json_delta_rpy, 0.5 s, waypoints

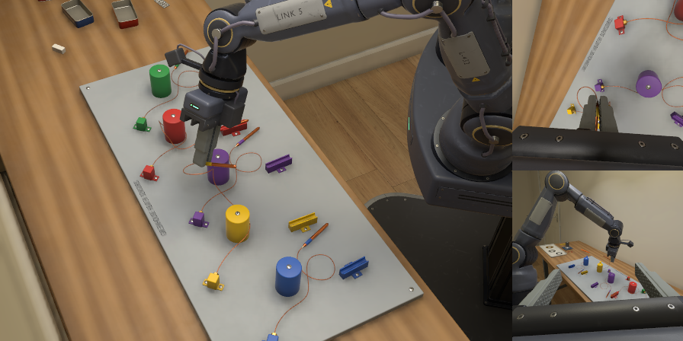R 368 -131 324, 8 99 -7, 98 -6 19, 110. L 521 352 122, 15 36 -92, -38 -84 -39, 5. Camera 292 1122 993, 12 -65 -75, -98 -19 1

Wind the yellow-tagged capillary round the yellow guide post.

{"right": {"position": {"x": 0.4, "y": 0.0, "z": -0.1}}, "left": {"position": {"x": 37.7, "y": 51.7, "z": 1.1}, "rotation": {"roll": 5.4, "pitch": 4.5, "yaw": -30.1}, "grip": 0.00}}
